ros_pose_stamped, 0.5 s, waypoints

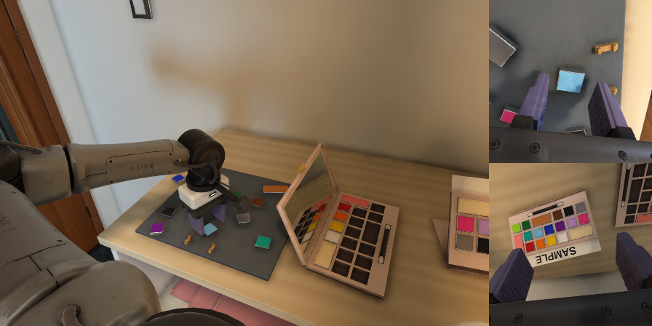R 515 -51 1088, 0 0 -100, 0 100 0, 94. L 422 469 826, 0 0 -100, -92 40 0, 47. Base. Camera 11 182 1290, 76 36 -54, 41 -91 -3
right_pose: {position: {x: 0.5153, y: -0.0515, z: 1.0878}, orientation: {x: 0.000, y: 1.000, z: 0.000, w: 0.000}}
right_gripper: {position: 0.0940}
left_pose: {position: {x: 0.4222, y: 0.4688, z: 0.8261}, orientation: {x: -0.550, y: 0.835, z: 0.002, w: 0.002}}
left_gripper: {position: 0.0468}
base: {forward: 0.0000, left: 0.0000, turn_left: 0.000}

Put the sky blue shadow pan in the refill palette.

right_pose: {position: {x: 0.5153, y: -0.0514, z: 1.0878}, orientation: {x: 0.000, y: 1.000, z: 0.000, w: 0.000}}
left_pose: {position: {x: 0.4214, y: 0.4668, z: 0.8069}, orientation: {x: -0.550, y: 0.835, z: 0.003, w: -0.002}}
left_gripper: {position: 0.0069}
base: {forward: -0.0001, left: 0.0000, turn_left: 0.000}
